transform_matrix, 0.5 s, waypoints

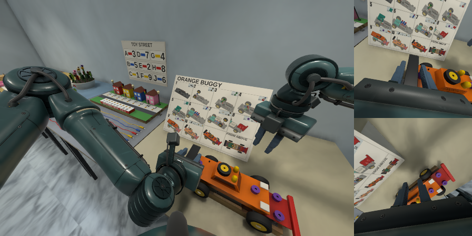R 362 -258 163, 1 0 -100, -86 -52 -1, 25. L 366 -47 112, 78 -43 -45, -49 -87 0, 38. Base. Head 0 35. Camera 118 0 432, 82 0 -57, 0 -100 0
right matrix: 0.517 -0.856 0.009 0.362 -0.856 -0.517 0.004 -0.258 0.001 -0.010 -1.000 0.163; gripper: 0.025
left matrix: 0.395 -0.488 0.778 0.366 -0.225 -0.873 -0.433 -0.047 0.891 -0.004 -0.454 0.112; gripper: 0.038
base: 0.000 0.000 0.000
head: 0.001 0.610

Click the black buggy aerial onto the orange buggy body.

right matrix: 0.517 -0.856 0.009 0.362 -0.856 -0.517 0.004 -0.258 0.002 -0.010 -1.000 0.163
left matrix: 0.704 -0.367 0.609 0.332 -0.194 -0.923 -0.332 -0.059 0.684 0.116 -0.721 0.141; gripper: 0.035
head: 0.004 0.610
